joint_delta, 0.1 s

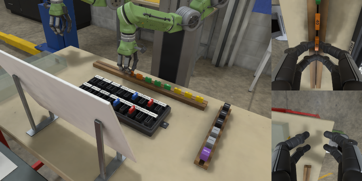R joints 37 -11 66 60 114 155 -113, 414 -451 116, 0 0 -100, -99 -17 0, 32, tips 18 -24 146, 18 24 146, -18 24 146, -18 -24 146. L joints -30 -14 59 62 130 135 -21, 434 -4 42, 0 0 -100, 100 0 0, 2, tips 18 9 146, 18 -9 146, -18 -4 145, -18 4 145. Torso joints 776. Base. Camera 1112 459 530, -69 -42 -59, -54 84 4

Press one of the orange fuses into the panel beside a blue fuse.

R500500500500500500500501t500500500i500500500m500500500r500500500 L500498507499495507495498t500461470i500552451m500547453r500453453 B500500500
